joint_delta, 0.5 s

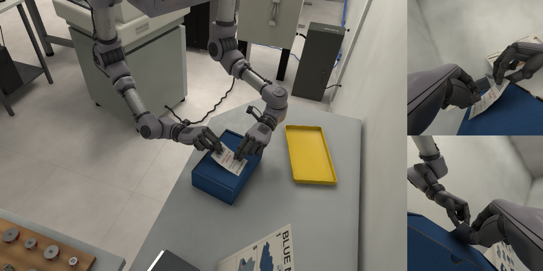R joints -30 -3 92 145 -41 -152, 342 -60 920, 82 31 -47, 44 16 88, 0, tips 15 41 124, 21 50 124, 5 51 125, -12 43 55, -28 40 51. L joints -3 -7 89 74 -71 -76, 398 -18 911, 7 -70 -71, -42 63 -66, 0, tips 17 -47 123, 21 -59 126, 5 -49 125, -12 -41 60, -27 -38 55. Torso joints 610. Base. Camera 868 -522 1695, -56 43 -71, 60 80 1

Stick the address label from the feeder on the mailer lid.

R500500500500500501500t504522491i498482490m500492496r500500500l500500501 L512499459508509471501t499500501i500502499m500501500r500500500l500500500 B500500500
